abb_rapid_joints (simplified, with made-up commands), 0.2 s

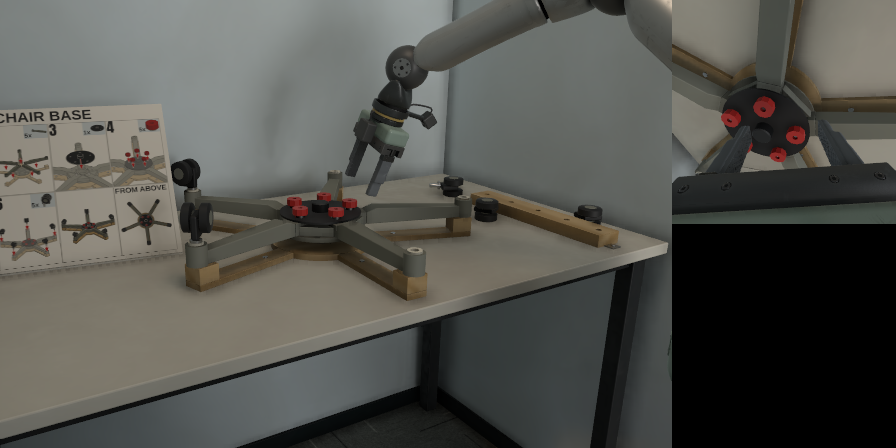R joints 32 50 41 81 -31 42 -50, 714 -48 136, 32 13 -94, -85 47 -23, 75. Torso joints 460. Camera 75 974 427, 54 -79 -30, -82 -57 1
MoveAbsJ [31.9,49.5,40.9,80.8,-30.9,42.2,-49.8], v10, fine, tool0;
g_MoveTo 75.5;
Set_torso [459.9];

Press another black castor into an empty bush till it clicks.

MoveAbsJ [36.5,49.1,40.7,81.5,-32.4,46.3,-58.3], v400, fine, tool0;
